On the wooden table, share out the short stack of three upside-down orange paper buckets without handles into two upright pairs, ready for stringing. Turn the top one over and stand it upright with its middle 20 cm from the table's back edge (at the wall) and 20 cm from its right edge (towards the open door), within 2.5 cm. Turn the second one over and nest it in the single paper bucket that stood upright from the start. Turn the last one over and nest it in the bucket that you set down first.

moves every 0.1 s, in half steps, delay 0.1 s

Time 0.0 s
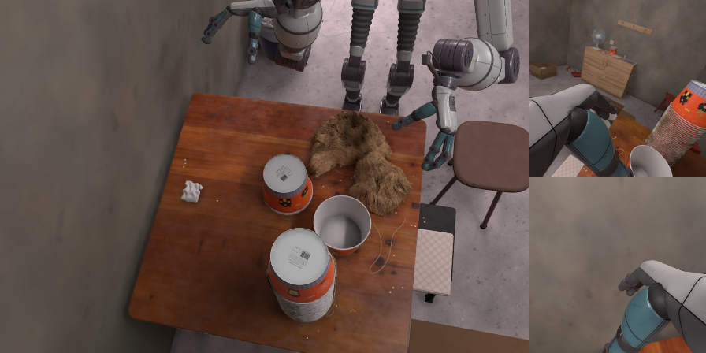C566 R452777470453552429413488548119t521486652i530630654m506630655e493863529 L572812406435566463453503588119t521513652i530370654m506370654e660860499

hold
R500492500e516496495 L500490500e476506508
R501472503e541482489 L500470500497500501500e435506523
R501452503497500501500e560462487 L500446500e407494534
R500440504e563450491 L499436502e399478537
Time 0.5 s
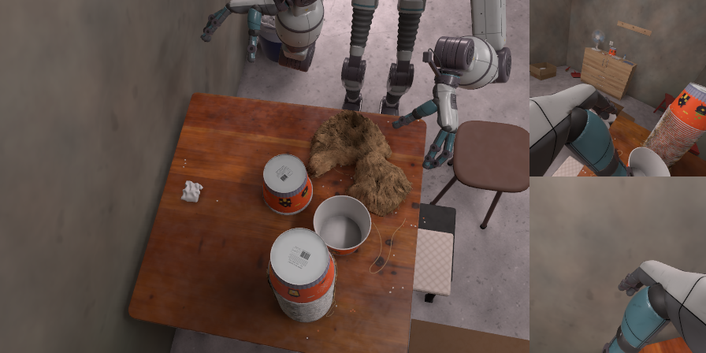C566 R452771470453551428413488548119t521486652i530630654m506630655e499859527 L572806406434565463454504589119t521513652i530370654m506370654e649860502

R501442503e560446496 L499440502e404470537
R500450500e556450503 L500452500e410466542
R499470497e556460521 L501474498e422468553
R500494496503500499500e555476534 L500500500503498499500e430480559
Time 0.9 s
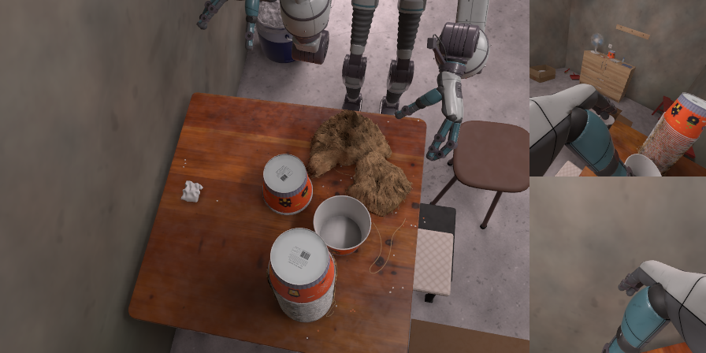C566 R452761471453551428413488548119t521486652i530630654m506630655e508850526 L572795406434565463454504589119t521514652i530370654m506370654e635854507

R501510498e537494525 L499516502e449496544
Re516504508 Le473504518
L499504497
R499492497 L500492496498500499500
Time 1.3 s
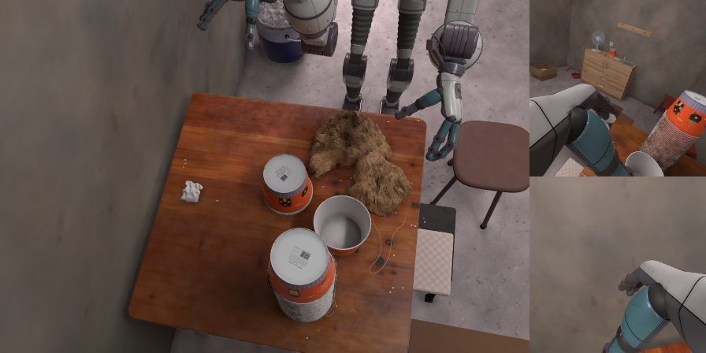C566 R452763470453552428413488548119t521486652i530630654m506630655e516848530 L572797406435566463453503588119t521514652i530370654m506370654e625853516

hold
hold
R499496502 L499496502
R495494497496502503500
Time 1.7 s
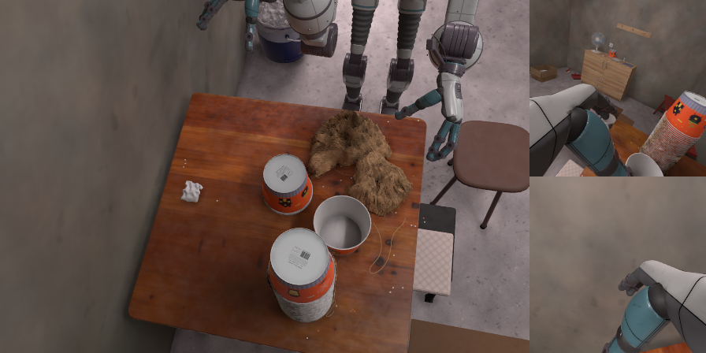C566 R452762470453552428413488548119t521486652i530630654m506630655e515848530 L572797406435566463454503588119t521514652i530370654m506370654e625852516

R487490494494504508500
R480484490490504511500
R476476490487504513500e472504515
R470470488481504515500e463504520
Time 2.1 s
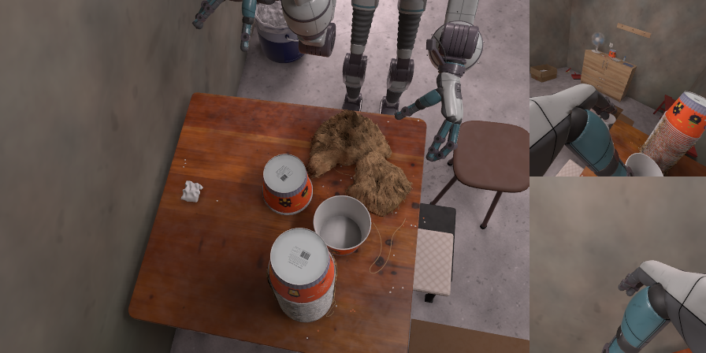C566 R448758469448544427415485551119t521486652i530630654m506630655e512848532 L572797406435566463454503588119t521514652i530370654m506370654e625852516

R468466484478504518500e460506527
R467462481475504523500e456508530
R469456478471502526500e453508532
R469456473471498528500e447508539
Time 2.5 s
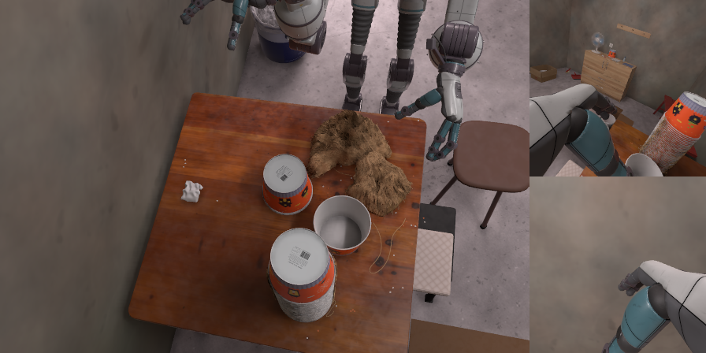C566 R442751465442526423419482556119t521486652i530630654m506630655e506849535 L572797406435566463454503588119t521514652i530370654m506370654e625852516

R472450471468494529500e442504540
R476452468465488530500e438502548
R485452463464482531500e435502550
R491454460463476533500e430498555
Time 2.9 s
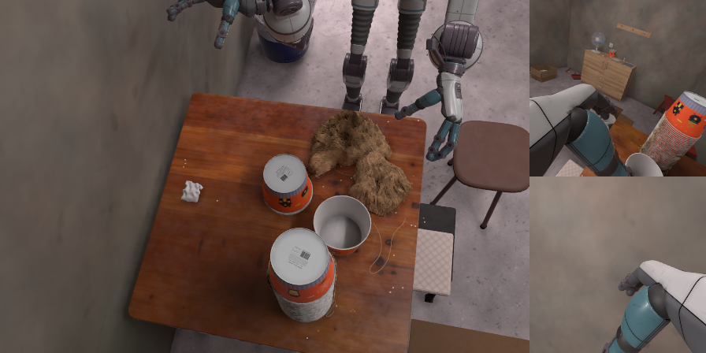C566 R436739458445493417419478555119t521486652i530630654m506630655e491849545 L572797406435566463454503588119t521514652i530370654m506370654e625852516

R497460456464470531500e427494557
R503466454465464530500e426490559
R509474455469458527500e425486561
R516486454474452525500e424482563
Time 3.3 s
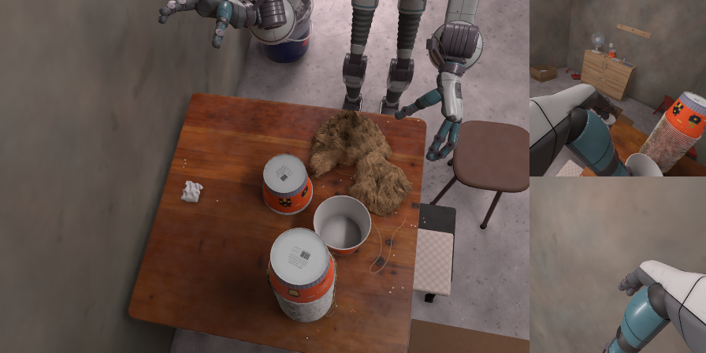C566 R437731450465466412414474544119t521486652i530630654m506630655e481848553 L572797406435566463454503588119t521514652i530370654m506370654e625852516

R523500453480444522500e423478565
R530518448487438518500e424474567
R539542444496434513500e425468570
R544566444504432509500e427464571
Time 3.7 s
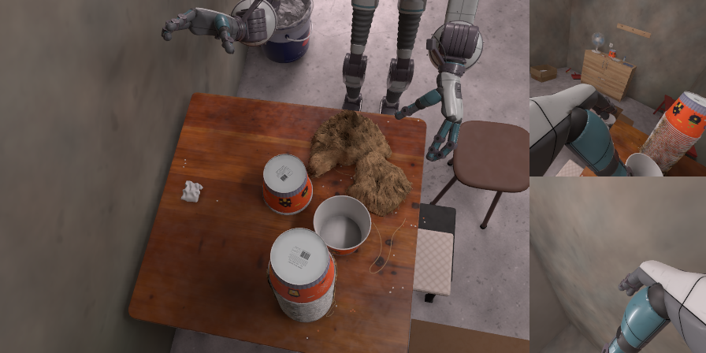C566 R445733438511453412407464507119t521486652i530630654m506630654e462843569 L572797406435566463454503588119t521514652i530370654m506370654e625852516

R545586449512430504500e430460570
R541600458519430498500e430456568
R534606468528432494500e432450565
R528614480534436490500e433446563
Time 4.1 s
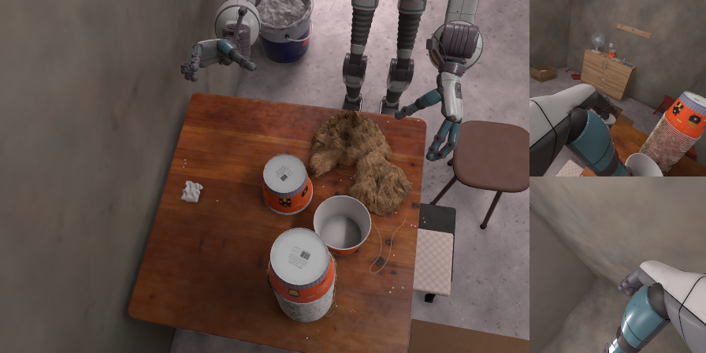C566 R455752429551462423415467460119t521486652i530630654m506630654e450835581 L572797406435566463454503588119t521514652i530370654m506370654e625852516

R520616492538442487500
R513618500541446485500e437440556
R507616508545452482500e442438549
R501612516547456481500e446438545
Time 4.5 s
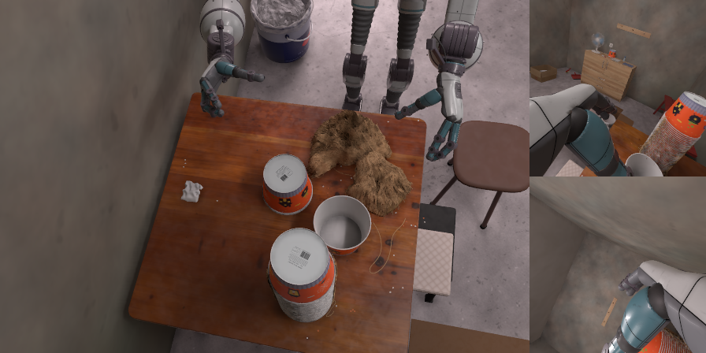C566 R459775430574473439435492425119t521486652i530630654m506630654e440826592 L572797406435566463454503588119t521514652i530370654m506370654e625852516

R497606523546462483500e453440541
R493598528546468483500e458444535
R490588529544474484500e463448531
R488578530541478485500e468452524
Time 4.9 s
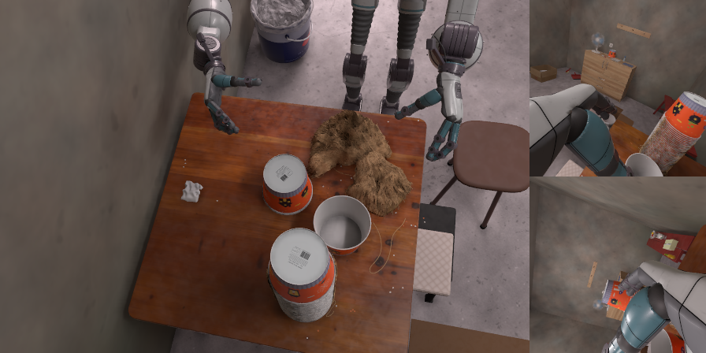C566 R459793435583479449453522414119t521486652i530630654m506630654e434818597 L572797406435566463454503588119t521514652i530370654m506370654e625852516

R488568530538482487500e472456520
R488556530534484490500e476462517
R489546526529488492500e480468513
R489536521521492493500e487476509
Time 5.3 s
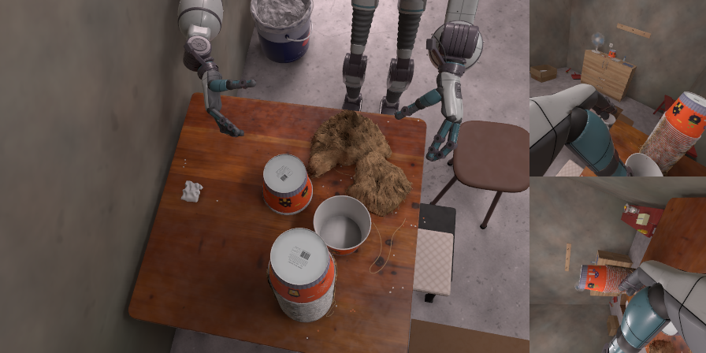C566 R457807441587483455467547418119t521486652i530630654m506630654e429810602 L572797406435566463454503588119t521514652i530370654m506370654e625852516

R492522516515494496500e490480506
R496518509510496498500
R500508504
hold
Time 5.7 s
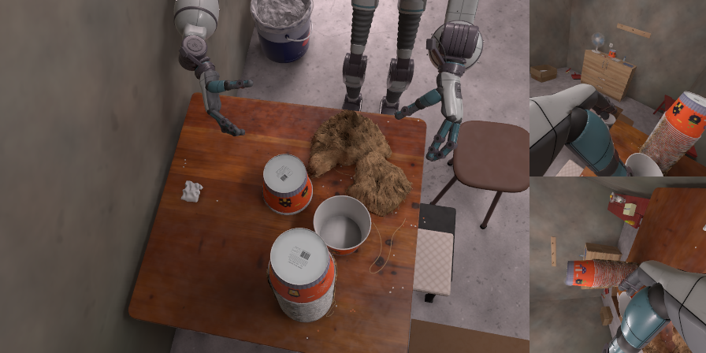C566 R455812444588484456471556422119t521486652i530630654m506630654e427806603 L572797406435566463454503588119t521514652i530370654m506370654e625852516

R500498500
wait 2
Li500499500
Lt500506498i500493497m500496498
Lt498515493i500482490m500489493
Lt503526484i500475483m500478485
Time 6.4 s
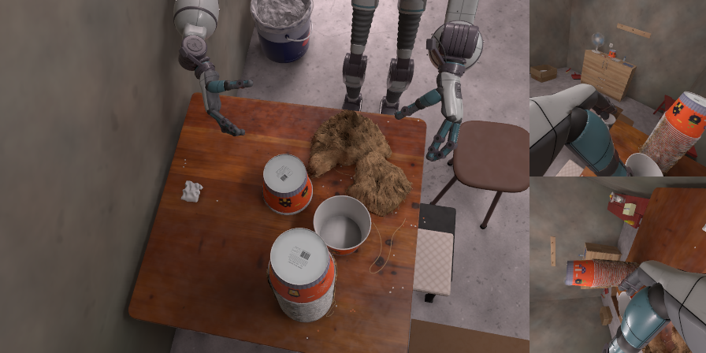C566 R455812444589484456471556422119t521486652i530630654m506630654e427806604 L572797406435566463454503588119t521516651i530369653m506368653e625852516

Lt505525481i500475481m500476482
Lt502515486i500485485m500485487
Lt500507492i500492491m500491491
Lt497502496i500497495m500495495
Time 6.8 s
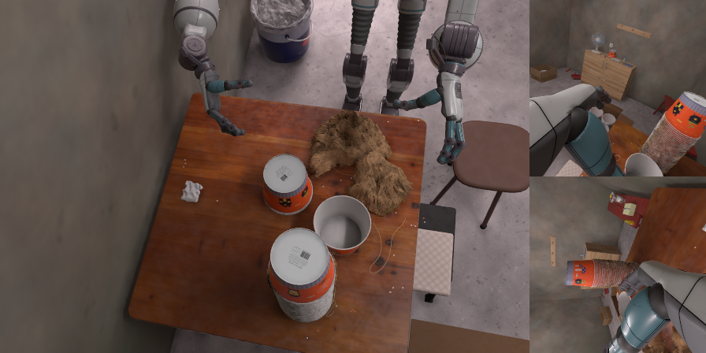C566 R455812444589484456471556422119t521486652i530630654m506630654e427806604 L572797406435566463453503588119t524543632i530342634m506344635e625852516

hold
Rt500502501i500498501m500498500 L497502501t498497501i500505504m500503503
Rt500505501i500494501m500494500 L488508501501502498500t500494504m500505505e511500496
Rt500509501i500491501m500491500 L472516502502506496500t500495505e528498489
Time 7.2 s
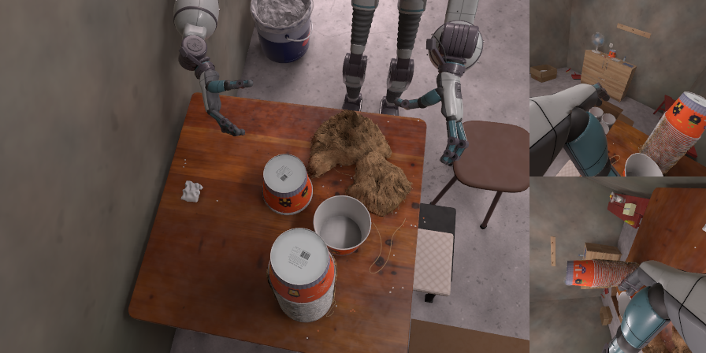C566 R455812444589484456471556422119t521487652i530629654m506630654e427806604 L572797406435566463454503588119t521543631i530341631m506341632e625852516

Rt500510501i500490500m500489500 L452528503501510494500t500496506i500504505m500505505e552492481
Rt500511500i500491500m500489500 L436540504502512492500t500497505i500504504m500505504e571486473
Rt500511500i500490500m500489500 L419552506504516488500t500497504i500502502m500502502e583474459
Rt500511500i500490500m500489500 L410560507504518487500t500493504i500506502m500503501e571468452
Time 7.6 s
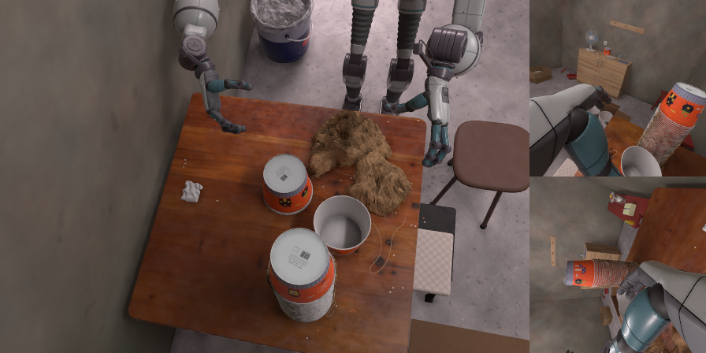C566 R455812444589484456471556422095t522500653i530615655m506616654e426806604 L561804407436570468460505591119t521536638i530348639m506348639e638849510

Rt500511500i500489500m500489500 L405562507504518487500t500500499i500502501m500501501e529476463
Rt500511500i500489500m500489500 L403562507504520488500t500498501i500502502e503480470
Rt500510500i500489500m500489500 L400560508504520488500t500492504i500507504m500504502e497478465
Rt500510500i500489500m500489500 L403560506504520488500t500503498i500499499m500499500e487478467
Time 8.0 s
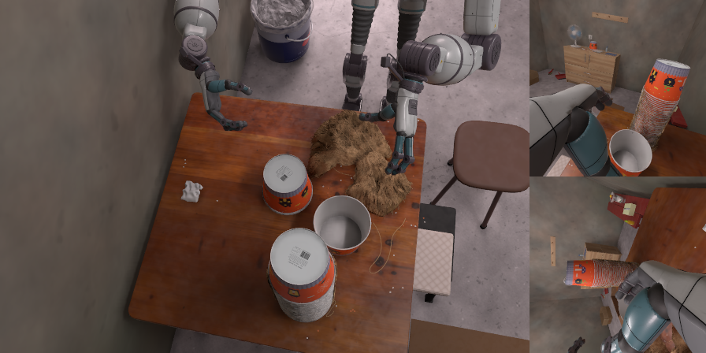C566 R455812444589484456471556422068t522514653i530602655m506602654e426806603 L542817409440577478472506596119t521533640i530351640m506350640e642844502

Rt500509500i500489500m500489500 L405562507504518488500t500504498m500499500e486470460
Rt500509500i500493500m500489500 L403560507504518488500t500505497i500495498m500498500e481468457
Rt500509500i500494500m500495500 L403558507504518488500e484458447
Rt500503500i500496500m500496500 L400562508506520487500e469462454
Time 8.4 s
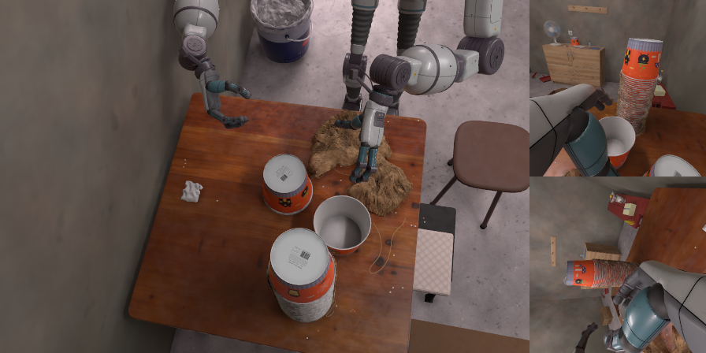C566 R455811444589484456471556422044t522525653i530590655m506588655e426806604 L523829411445583487485505599119t521535640i530350639m506349641e638838494

Rt500503500 L403560507504520487500e452470465
Rt500503499i500496499m500498499 L402560509504520488500e436482481
Rt499500500i500499500m500499500 L402562509504518488500e428486487
Rt500501500i500501500m500501500 L403556507504518488500e426482488
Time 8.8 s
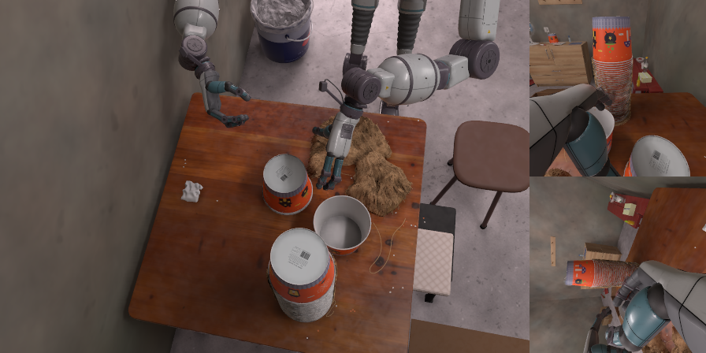C566 R455812444589484456471556422036t522529653i530585654m506586654e426806603 L504842413452588497499503600119t522535640i530350640m506349641e627833488

Ri500501500m500500501 L411552507503516490500e429482489
Rt500501500 L426542506502514492500
L449532504501510494500
L468518502
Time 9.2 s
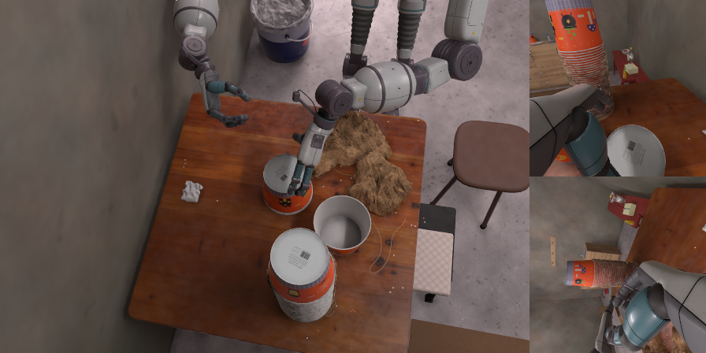C566 R455812444588484456471556422036t521529653i530586654m506586655e426806603 L488853414459591504510500600119t521535640i530350640m506349641e614830487

L487506500498502499500
hold
L500500500500500500500
hold
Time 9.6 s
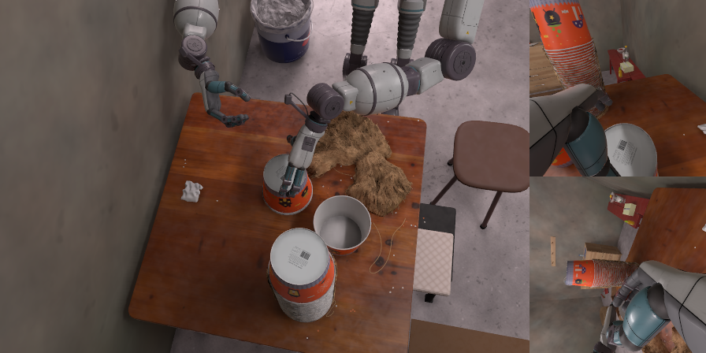C566 R455812444588484456471556422036t521529653i530586654m506586655e426806604 L485854414460592504511500599119t522535640i530350640m506349641e613829487

hold
Re508514497
Re521534497
Re533552496
Re539558493
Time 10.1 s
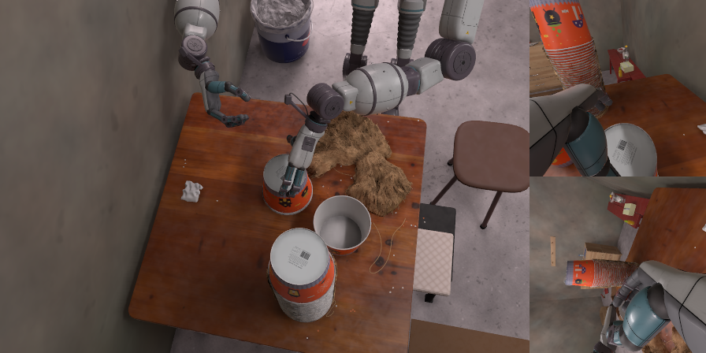C566 R455812444589484456471556422036t521529653i530586654m506586655e428809603 L485854415460592504511500599119t521535640i530350640m506349641e613829487

R500502500e541560489
Re545560486
Re548562484
R500500500501500498500e550560480
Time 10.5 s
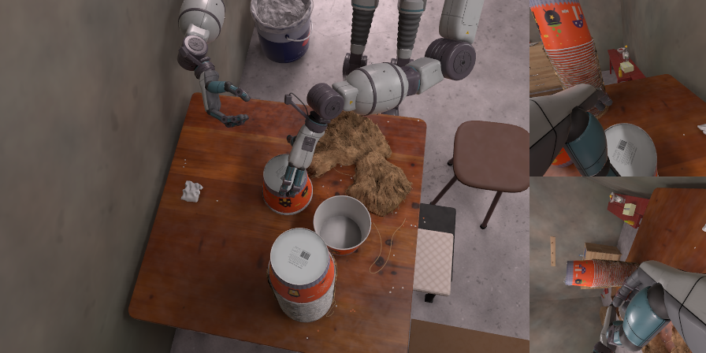C566 R455812444589485456471556422036t521529653i530586654m506586655e439824601 L485854415460592504511500599119t521535640i530350640m506349641e613829487

Re552558477
Re547550477
hold
hold
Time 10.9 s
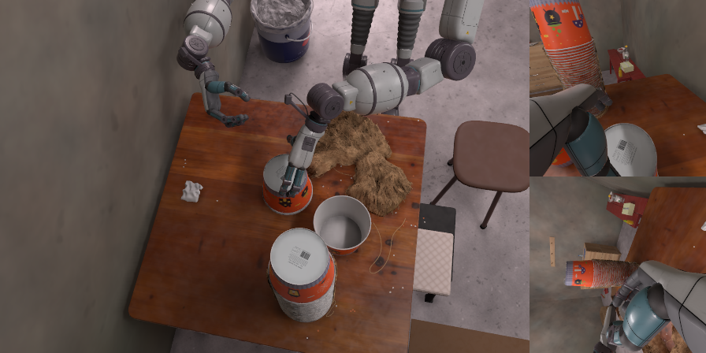C566 R455812444588484456472556422036t521529653i530586654m506586655e448833597 L485854414460591504511500599119t522535640i530350640m506349641e613829487

hold
L497506501i500503502m500503502
L497516501t500497502i500501501m500501500
L495532502t500499501i500502501m500502500
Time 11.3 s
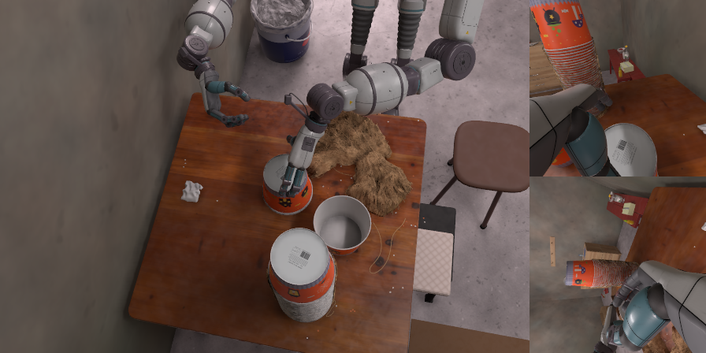C566 R455812444588484456472556422036t521529653i530586654m506586655e447833597 L485855415460592504511500599119t522534640i530351641m506351642e613829487

L495542502t500501499i500501501m500501501
L493552501t500499501
L496556500t500499500i500502501m500499500e499510511
L496552500t500496503i500504502m500501500
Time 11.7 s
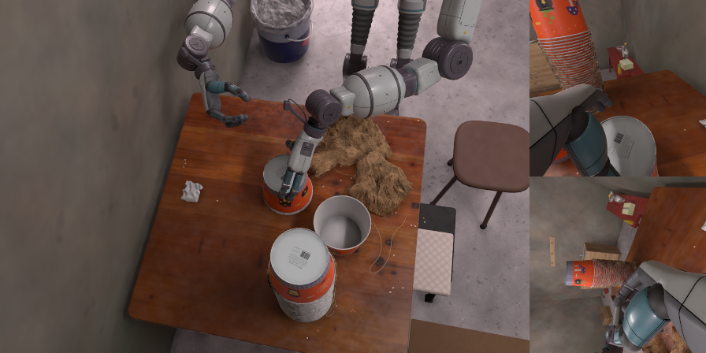C566 R455812444588484456472556422036t521529653i530586654m506586655e447833597 L484865415460592505511500599119t522532641i530353642m506352643e611832490

L500540500t500500499i501500500m500501500
L500526500t500500499i501500500
L501514498t500500499i500498499m500500501
L500506500m500500501
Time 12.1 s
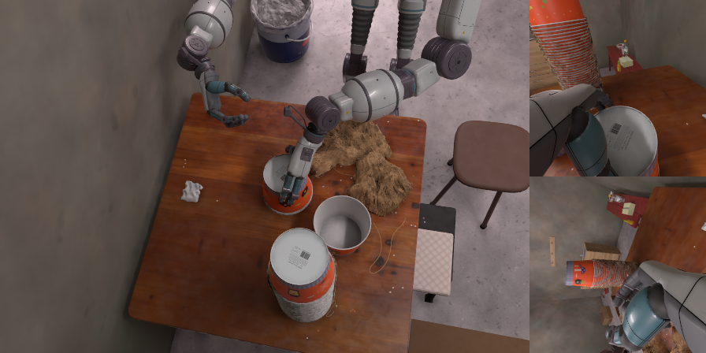C566 R455812444588484456472556422036t521529653i530586654m506586655e447833597 L483871415460591505511500599119t522528642i530354642m506352643e611833491

hold
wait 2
Lt498498502i501502502m500502502
Lt499493504i501503502m500504502
Lt499492505i502506503m499506502
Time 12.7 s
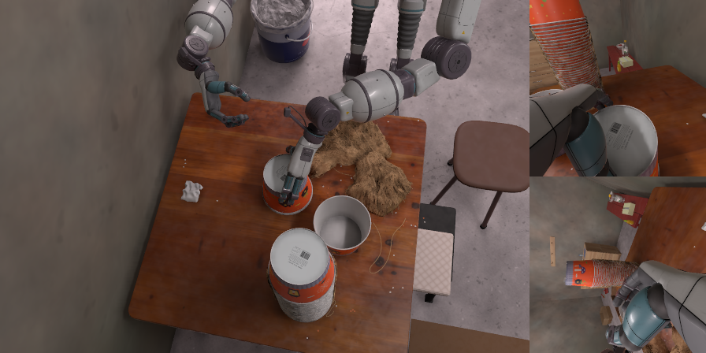C566 R455812444588484456472556422036t521529653i530586654m506586655e447833597 L484872415460591504511500599119t520530642i530354643m506353644e611833492

Lt497494503i501506503m499506502
Lt496492503i501506502m499506501
Lt495490504i500506502m500506501
Lt495492503i500506502m500505501
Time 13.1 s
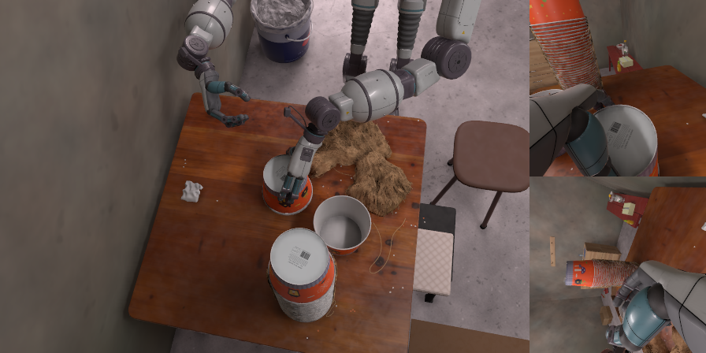C566 R455812444588484456472556422036t521529653i530586654m506586655e447833597 L484872415460591504511500599119t516521647i532361646m505361646e611833492

Li499506502m500504502
hold
hold
Lt501495502
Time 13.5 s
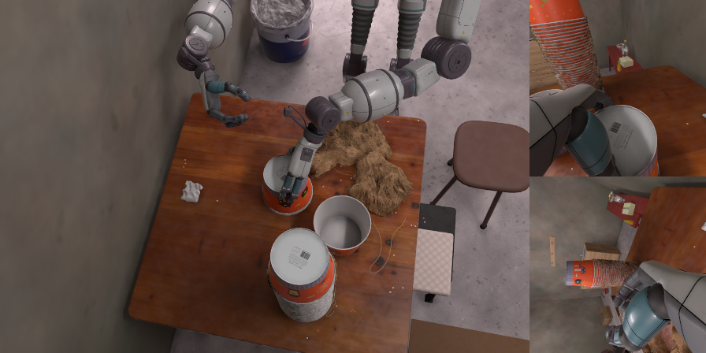C566 R455812444588484456472556422036t521529653i530586654m506586655e447833597 L484871415460592504511500599119t512519648i531364647m505363648e611833491

hold
hold
L500490500
L500474500
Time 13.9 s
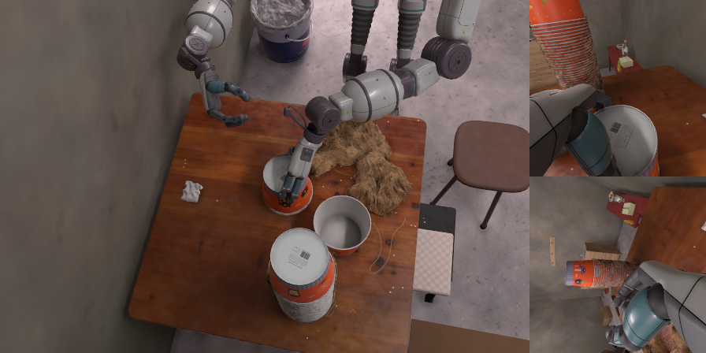C566 R455812444588484456472556422036t521529653i530586654m506586655e447833597 L484871415460592504511500599119t513519648i531364647m505363648e611833491

L498446499
L498424499e500478478
L500402500e499470470
L500392500e497468470
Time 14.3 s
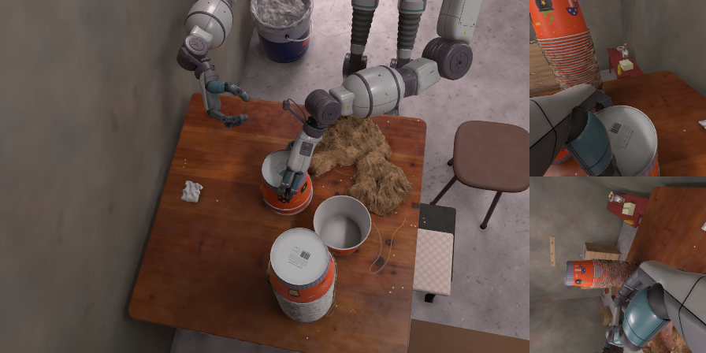C566 R455811444588484456472556422036t521529653i530586654m506586655e447833597 L483857415460591504511500599119t513518648i531365647m505364648e611830488

L500388500e493466470
L502394501502500501500e492468471
L508406497504498506500e500476478
L515426496506498514500m500502501
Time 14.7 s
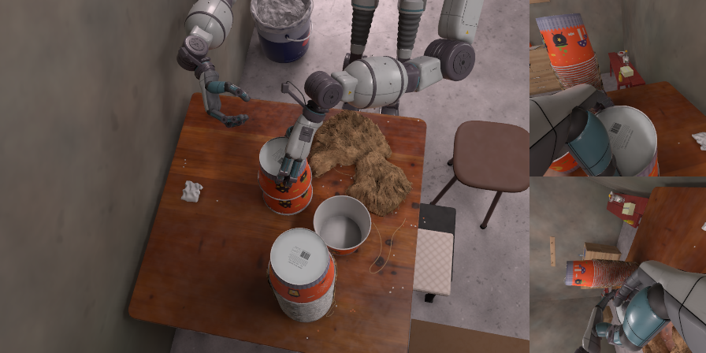C566 R455812444588484456472556422036t521529653i530586654m506586655e447833597 L484836415458591505510500599119t513517649i531365647m505364648e610824482

L527450491509496522500m500503501
L535470488513494529500
L540484486514492534500e552528517
L543490486515492537500e570518508
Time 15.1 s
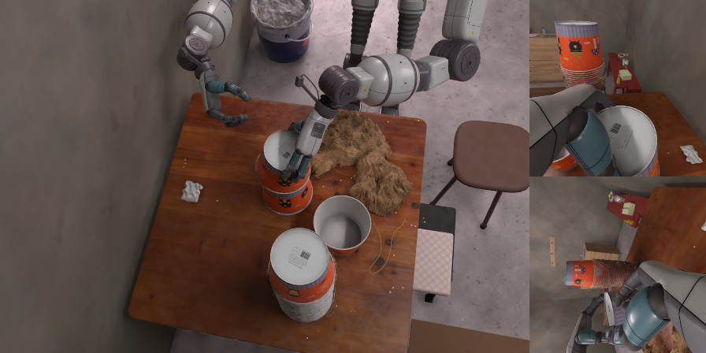C566 R455812444588484456472556422036t521529653i530586654m506586655e447833597 L489828413442581509507493600119t513517649i531366648m505365649e617828484

L545490486515492537500e576514504
L545494486517494538500e576510504
L542494487517494538500e572512507
R501498498 L543492486515492537500e564516516
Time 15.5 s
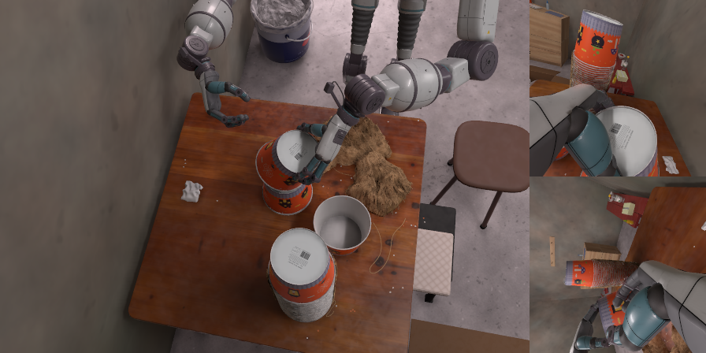C566 R455811444588484456472556422036t521529653i530586654m506586655e447833597 L497825410423562514505484599119t513516649i531366648m505366649e633830485

R507498495502500501500 L541496489515492537500e547528530
R515494492504500502500 L541494489515492537500e537534538
R526490484505500503500 L539492488515492537500e529534541
R536488478506498501500 L540496486515492537500
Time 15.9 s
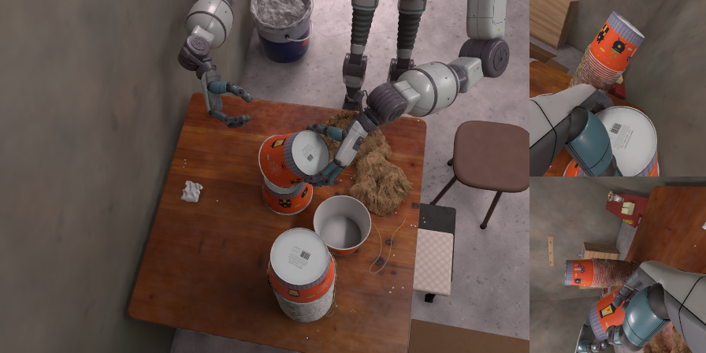C566 R458811442589486456471558423036t521529653i530586654m506586655e446832596 L505823408409539515504474596119t513516649i531366648m505366649e641836492

R544484470509498500500 L539494488515492537500
R547482468511498501500 L539496488515492537500
R549482469510498503500 L538496490515492537500
R549482469508498502500 L538494490515492537500
